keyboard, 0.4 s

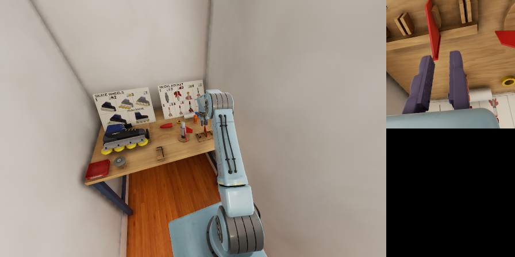R 72 619 729, 1 100 -1, -95 0 -32, 20. Camera 742, 0 67 74, 100 0 0

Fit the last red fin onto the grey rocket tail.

> d11 f12 w4
